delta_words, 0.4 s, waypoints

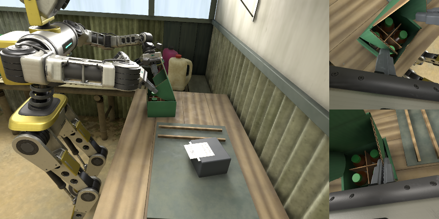R -23 438 890, 73 68 4, 2 3 -100, 2. L -22 424 1037, 32 81 -49, -84 0 -54, 0. Base. Camera 581, 3 52 85, 100 -5 0

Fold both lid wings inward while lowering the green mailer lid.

R left 9 down 22 near 4 tipnear 1 ccw 2 tipright 11 close 2 L left 9 down 18 away 4 tipaway 0 B500500500
